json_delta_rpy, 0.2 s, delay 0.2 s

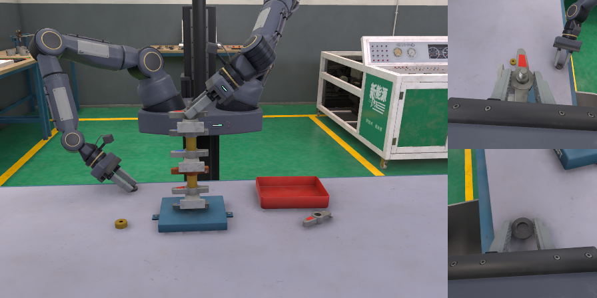R 383 -228 16, 11 76 -64, 99 -14 0, 35. L 570 -28 302, 2 -77 -64, -100 -3 0, 33. Base. Camera 1557 -2 548, -94 6 -33, 6 100 0

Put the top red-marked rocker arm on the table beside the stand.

{"right": {"position": {"x": 0.0, "y": -0.1, "z": -0.1}, "rotation": {"roll": 0.4, "pitch": -0.1, "yaw": 0.1}, "grip": 0.50}, "left": {"position": {"x": 0.6, "y": 0.4, "z": 6.0}, "grip": 0.00}}
